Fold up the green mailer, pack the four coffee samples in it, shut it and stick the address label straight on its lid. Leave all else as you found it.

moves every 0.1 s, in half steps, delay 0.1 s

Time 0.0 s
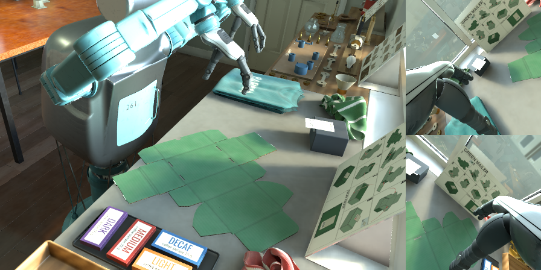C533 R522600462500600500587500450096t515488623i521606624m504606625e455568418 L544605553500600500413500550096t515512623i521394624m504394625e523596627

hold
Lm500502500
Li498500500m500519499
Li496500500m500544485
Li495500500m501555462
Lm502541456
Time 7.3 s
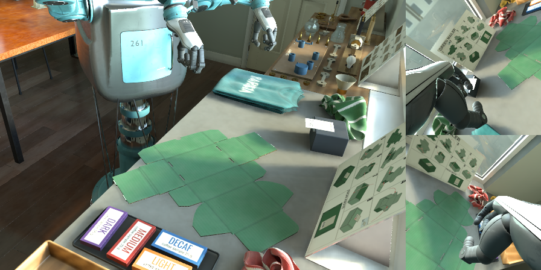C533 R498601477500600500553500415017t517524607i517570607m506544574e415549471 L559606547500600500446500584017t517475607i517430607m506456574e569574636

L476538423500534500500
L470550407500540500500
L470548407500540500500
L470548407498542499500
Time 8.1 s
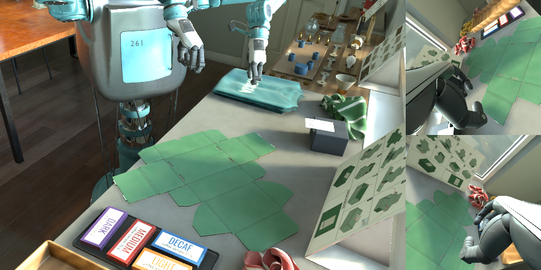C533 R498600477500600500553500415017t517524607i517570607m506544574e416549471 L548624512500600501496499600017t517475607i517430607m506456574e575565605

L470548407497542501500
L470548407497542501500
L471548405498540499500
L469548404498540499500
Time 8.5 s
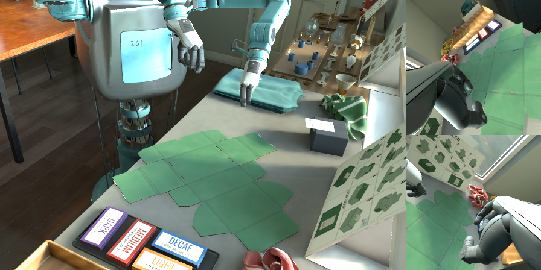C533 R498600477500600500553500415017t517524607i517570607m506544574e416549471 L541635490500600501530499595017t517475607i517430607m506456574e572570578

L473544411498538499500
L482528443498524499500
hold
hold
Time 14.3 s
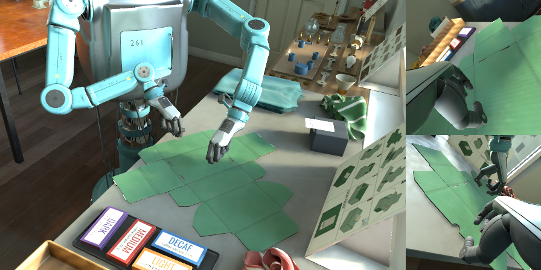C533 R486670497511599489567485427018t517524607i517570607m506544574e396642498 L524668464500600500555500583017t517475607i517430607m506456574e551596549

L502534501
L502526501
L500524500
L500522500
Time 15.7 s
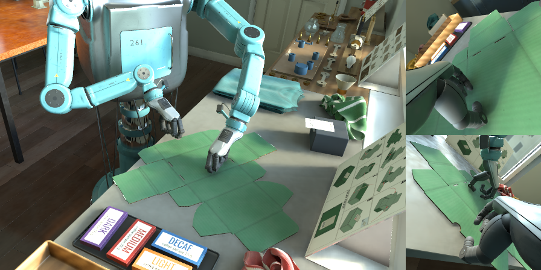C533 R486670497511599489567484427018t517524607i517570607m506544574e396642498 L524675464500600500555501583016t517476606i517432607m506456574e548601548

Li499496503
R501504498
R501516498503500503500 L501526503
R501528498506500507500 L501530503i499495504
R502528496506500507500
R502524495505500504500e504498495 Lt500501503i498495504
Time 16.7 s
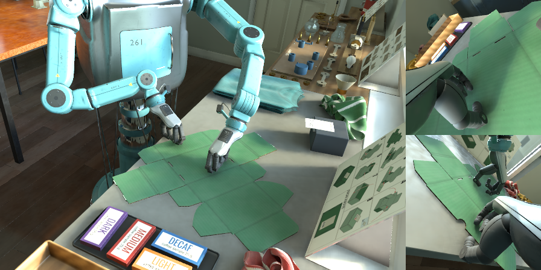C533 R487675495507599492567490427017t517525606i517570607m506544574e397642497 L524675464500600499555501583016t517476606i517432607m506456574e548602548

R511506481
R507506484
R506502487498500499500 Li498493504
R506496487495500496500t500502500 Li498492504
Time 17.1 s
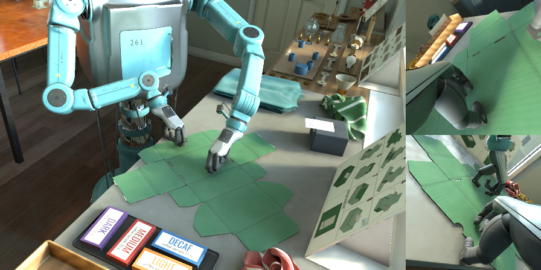C533 R489675493506600493567490427019t517522607i517570607m506544574e399641496 L524675464500600499555501583016t517476606i517431607m506456574e548602548

R506492487t500503499
R505486489495500496500 Lt501501503
R505482489494500495500t500505497
R507480490492502494500t499506497 Lt501502503
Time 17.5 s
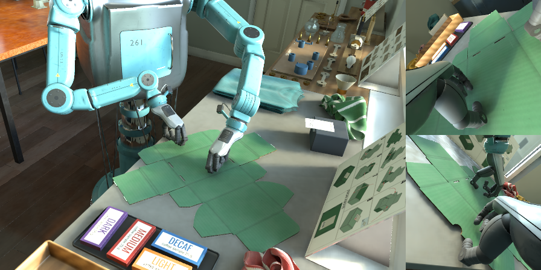C533 R489673493509599490567487427021t517521608i517570607m506544574e398641496 L524675463500600499555501584016t517475606i517431607m506456574e548602548

R508478488491502491500
R509474489490500489500t500507497 Li498492505
R509472484490500489500
R511472481489500491500t501508496 Lt501503503
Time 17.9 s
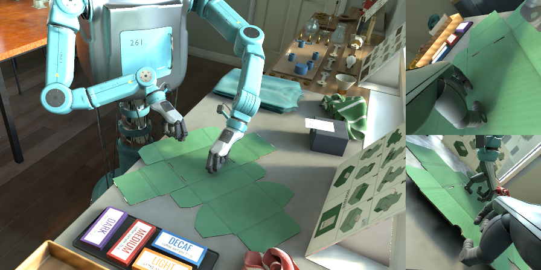C533 R490668491515597483566477428018t517524606i517570607m506544574e397641496 L524675463500600499555501584016t517475606i517430607m506456574e548602548

R510472483491500491500t501500500
R510470483491500491500t500497501e501492487 Lt501504502
R512470479491500491500t500496502e505490485 Li498492504
R515474476493500492500 Le493508497
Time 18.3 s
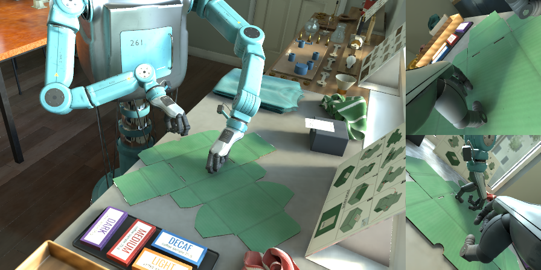C533 R492661488521595476564468430016t517526605i517570607m506544574e398639494 L524675463499600499555501584016t517475606i517431608m506456574e548602548

R510484483
Lt501504503
hold
hold
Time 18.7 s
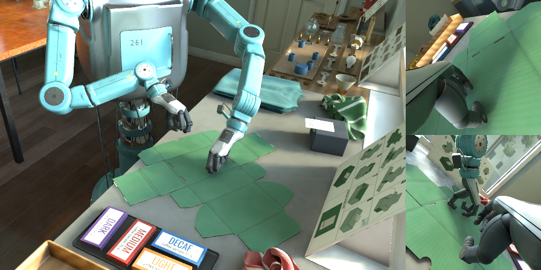C533 R494658485524594474563465431018t517524606i517570607m506544574e398638493 L524675463499600499555502584016t517475606i517431607m506456574e548601548

Lt501505503i498491505
hold
hold
R501504498
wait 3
R482520525509498509500 Lt501505503i498490505
R462540549519498517500
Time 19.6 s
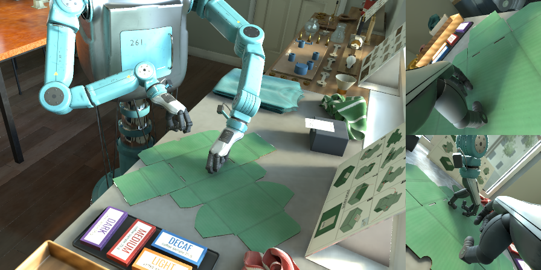C533 R493659486523594474563465431018t517524606i517570607m506544574e397639494 L524675463499600499555502584016t517475606i517431607m506456574e548601548

R464552545520498520500 Lt501506503
R479556528517498516500
R492552512514500513500
R499542502511500509500e503502499
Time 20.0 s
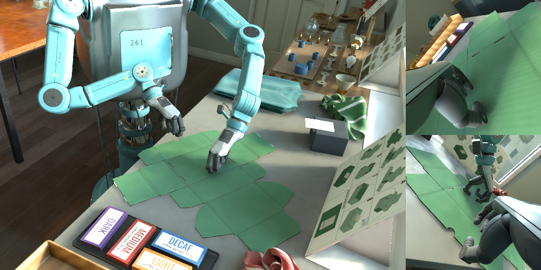C533 R486670495511599487568483428018t517524606i517570607m506544574e395641497 L524675463499600499555502584017t517475606i517431607m506456574e548601548

R501532498507500508500
R502524495505500504500
R506512492
R509508484 Lt501506502i498489505
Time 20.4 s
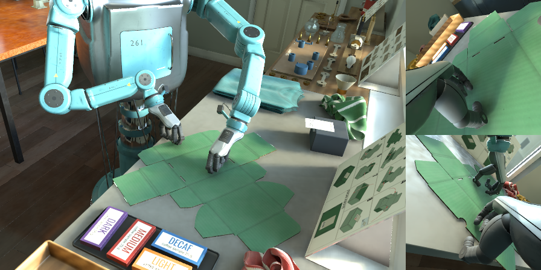C533 R486675495507599492568489428017t517524606i517570607m506544574e396641497 L524675463499600498555502584017t517475606i517431607m506456574e548601548

R512508479t500500501
R512506479
R511506481 Lt500501501i499499502
R511506481 Lt500497499i501504499m500500497
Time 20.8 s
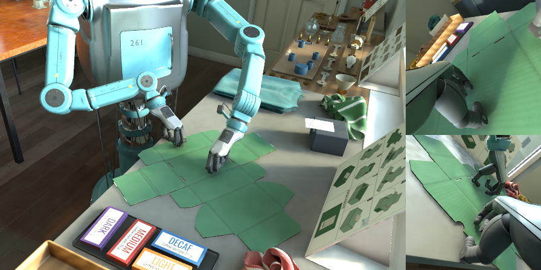C533 R488675493507599493568490428018t517524606i517570607m506544574e398641496 L524675463499600498555502584018t517476606i517431607m506456574e548601548

R509508480t500501501 Lt500493498i501509497
Lt501492498m500500497
Rt499503500 Lt502495501i501504500m500500497
Rt499504500 Lt502498502i500499502m500500497
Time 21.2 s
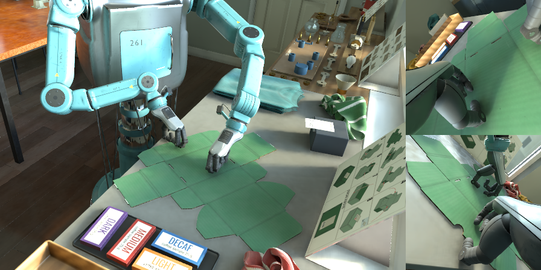C533 R489675491507600493568490428020t517522607i517570607m506544574e398640495 L524676463499600499555501584010t516472603i518437604m506456571e548601548

Lt501501503i499497503m500500497
R505508489t499505499 Lt501502503i499496503m500500497
R505506489 Lt501504503
Rt500506499 Li499496503
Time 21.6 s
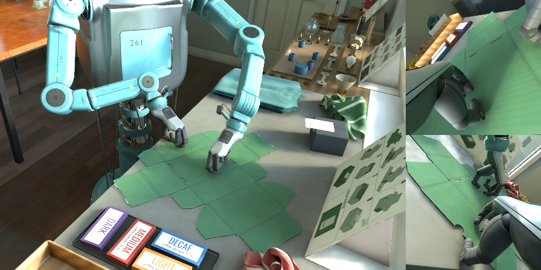C533 R489675491507600493568490428020t517521607i517570607m506544574e398640495 L524676464500600499555501584009t516470603i518437604m506456566e548601548

Rt500507498 Li499495503m500500502
Rt500508498 Lt501504503m500500503
Lm500500504
R505504489t500509498 Lt501505503
R505500489496500498500 Lm500500502
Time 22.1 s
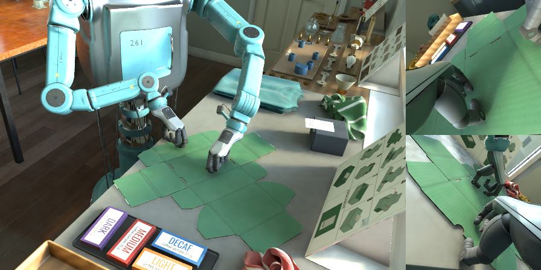C533 R489675491507600493568490428020t517521607i517570607m506544574e398640495 L524676463500600499555501584009t516470603i518436604m506456570e548601548

R506498487t500510498 Lm500500502
R505498489497500497500 Li499495503
Rt500510497
Rt500511497 Lm500500501
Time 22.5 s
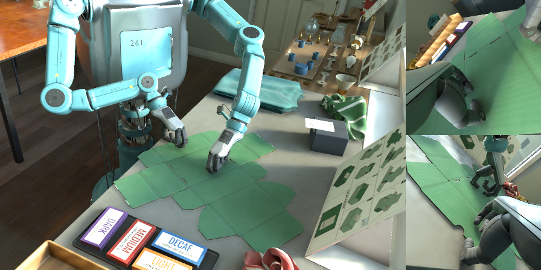C533 R489675491508599491568488428020t516522607i517570607m506544574e398640495 L524676463500600499555501584009t516471603i518436604m506457572e548601548

hold
R506498492t501510497
R507496490
R507494490498498499500
R508492488498496499500
R508492488
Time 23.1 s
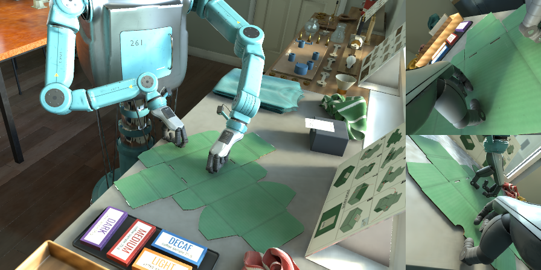C533 R489674490508599491569488429019t516522607i517570607m506544574e397640495 L524676463500600499555501584009t516471603i518435604m506457572e548601548

R508494488501498498500
hold
R507496490498500499500t502509497
Rt502509498
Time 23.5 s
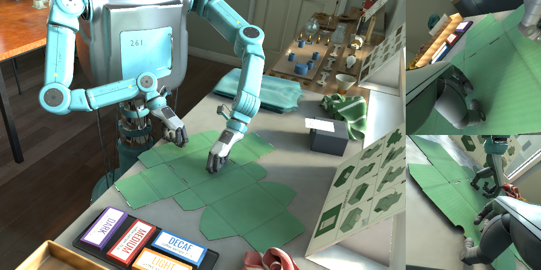C533 R489674490508599492570488430019t517522607i517570607m506544574e397640494 L524676463500600499555501584010t516471603i518435605m506457572e548601548

hold
hold
R508494493
R509492491499500497500
R509490491497500497500
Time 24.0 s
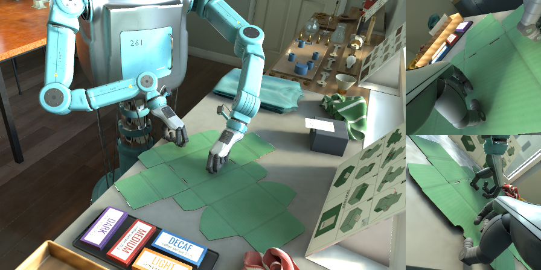C533 R489673490508599491570488430020t517522608i517570607m506544574e397640494 L524676463499600499555501584010t516471603i518435605m506457572e548601548

R507490490
R507492490
hold
hold
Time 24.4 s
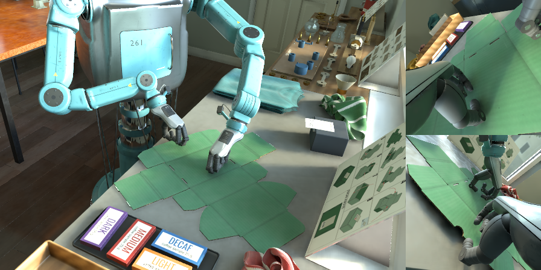C533 R489672490509599491570487430020t517521608i517570607m506544574e397640494 L524676463499600499555502584010t516471603i518435605m506457572e548601548

hold
R507492490497500497500
R508488488495500496500
R508488488495500496500
R508488486495498496500
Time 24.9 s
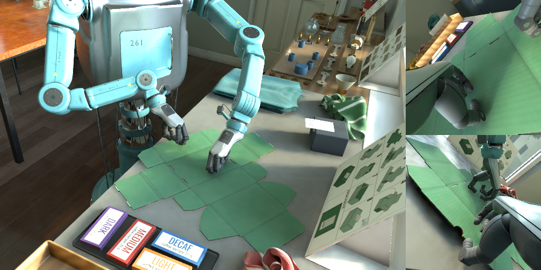C533 R490671490510599489570485430021t517521608i517570607m506544574e397639494 L524676463500600499555502584010t516471603i518435605m506457572e548601548

R508486486496500494500
R508484486494500493500
R504488495495500496500t499498500
R502488495494500495500t499494501e498494495
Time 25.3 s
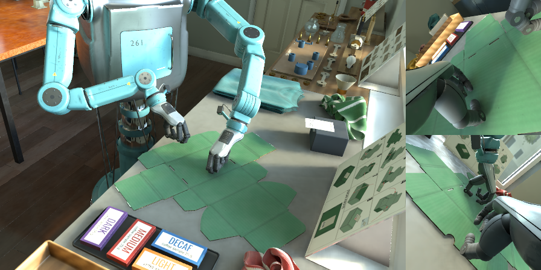C533 R491668488514598486570480432011t518531605i517570607m506544574e396639493 L524676463499600499555502584011t516471603i518434605m506457572e548601548

R506484492493500492500
R508478488491500491500
R508474486492500490500
R510472483492500490500
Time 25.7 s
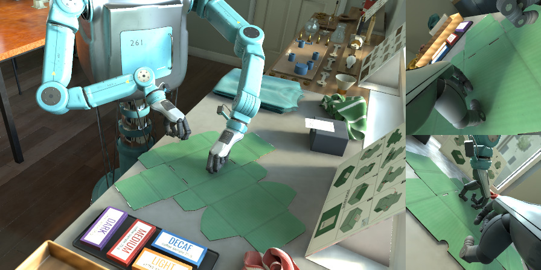C533 R492665486519596481569473433017t517525606i517570607m506544574e396638493 L524676463499600499555502584011t516471603i518434605m506457572e548601548

R514474480491500491500
R516478479492500494500
R511488485497500497500
R503496493
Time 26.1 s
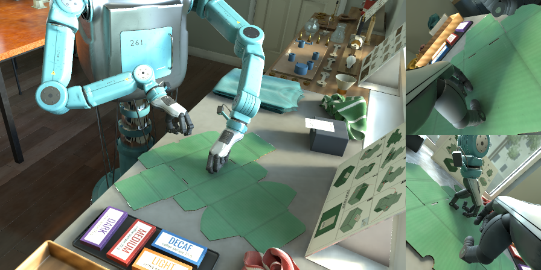C533 R495659482525594475567465435017t517525607i517570607m506544574e397637491 L524676463499600499555502584011t516471603i518434605m506457572e548601548

hold
hold
R477520527509500509500
R455540550517500516500e480508511
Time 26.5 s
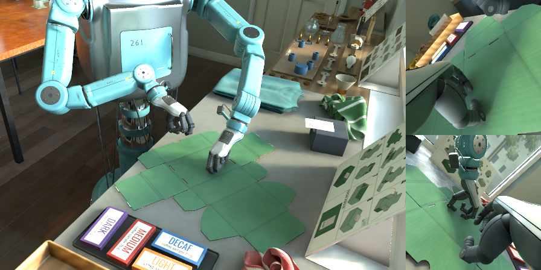C533 R495658482525594475567465434017t517525607i517570607m506544574e396638492 L524676463499600499555502584011t516471603i518434605m506457572e548601548

R456554548518498519500
R472558533518498519500
R486554516515500516500
R497544503511500509500
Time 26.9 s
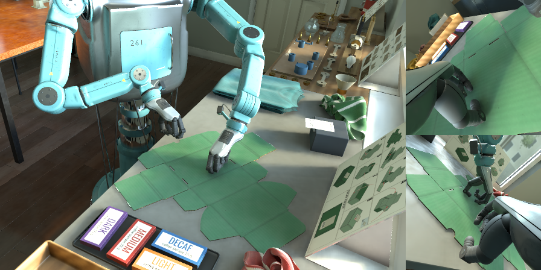C533 R486668491514598487571481432017t517525607i517570607m506544574e393639494 L524676463499600499555501584011t516471603i518434605m506457572e548601548

R501532498506500507500
R503522497505500504500
R508512493
R509510484
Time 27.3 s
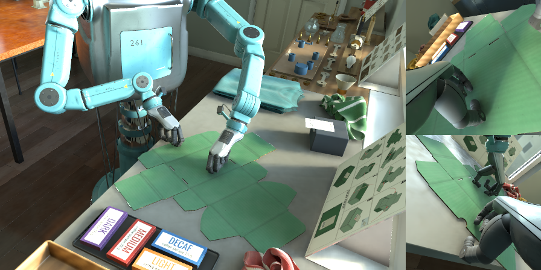C533 R486675492508599493571489431017t517525606i517570607m506544574e394640495 L524676463500600499555502584011t516471603i518434605m506457572e548601548

R512508483t500499501
R512508483
R512508483
R510508483
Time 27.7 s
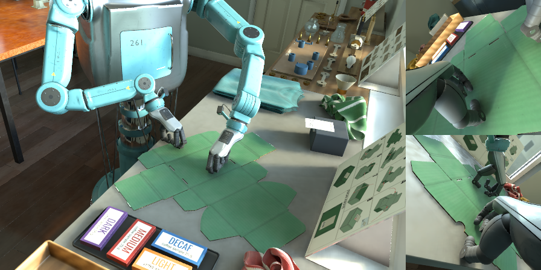C533 R488675490508599493572489431017t517525605i517570607m506544574e395639494 L524676463499600499555502584011t516471603i518434605m506457572e548601548

hold
R507510485t500501501
R506506487492502494500
R506504487488502488500
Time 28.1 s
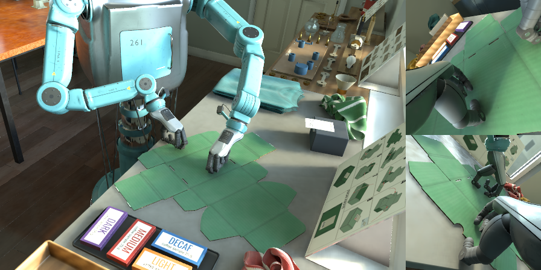C533 R489675489507600494572490431020t517522607i517570607m506544574e396639494 L524676463500600498555502584011t516471603i518434605m506457572e547601548

R505502489485500484500t500504500
R504500491484500486500e480502504
R504500491484500486500t500506499
R504498491485500484500
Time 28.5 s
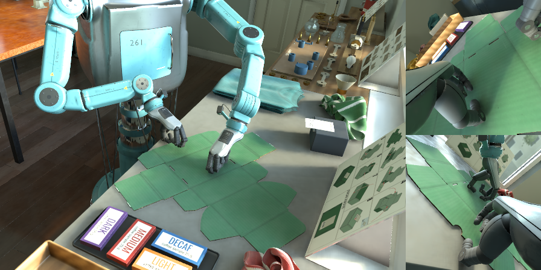C533 R489674489516598485570478432021t517520608i517570607m506544574e393640495 L524676463500600498555502584011t516471603i518434605m506457572e548601548

R504496491485500484500t500508498
R505494489485500484500
R505494489485500484500t500510497
R505492489485500484500t500511496
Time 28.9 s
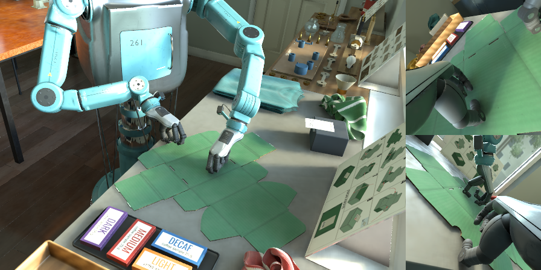C533 R489672489526593475567464435022t517520608i517570607m506544574e388641498 L524676463500600498555502584011t516471603i518434605m506457572e548601548

R504492491486500487500t500511496
R504492491486502487500t500511496
R508486488488500488500t500511497
R508482493493500492500t500504499
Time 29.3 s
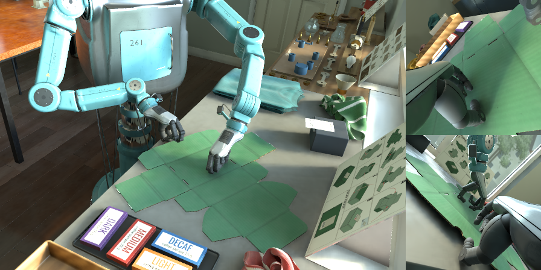C533 R489670488534588467563453439016t517526605i517570607m506544574e386642500 L524676463499600498555502584011t516472604i518433605m506457572e548601548

R506476492497500497500t500496502e503494488
R507476490502500501500t500494502
Rt500495502
R502496496t500497501
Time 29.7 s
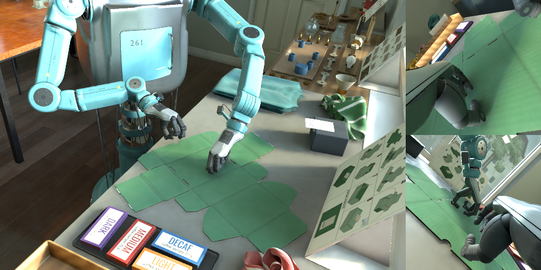C533 R491665486536586465562450440015t517526606i517570607m506544574e387641498 L524676463499600499555502584012t516472604i518433605m506457572e548601548

hold
hold
R464510517503484503500 L498506505
R425518534504468506500 L499484502504504500500
